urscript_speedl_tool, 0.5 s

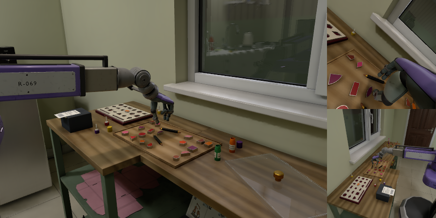R -18 354 1011, 2 100 3, 75 -3 67, 35, tips 15 22 122, 24 73 123, 6 72 123, -9 31 79, -18 32 71. Base. Camera 429, -1 29 96, 100 3 0

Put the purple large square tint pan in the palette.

speedl(in_tool([-0.223, -0.033, 0.009, -0.01, -0.01, 0.01]), a=5)
rq_move(158)
set_thumb([0.000, 0.000, 0.000])
set_index([0.000, 0.000, 0.000])
set_middle([0.000, 0.000, 0.000])
set_ring([0.000, 0.000, 0.000])
set_little([0.000, 0.000, 0.000])
set_base([0.000, 0.000, 0.000])
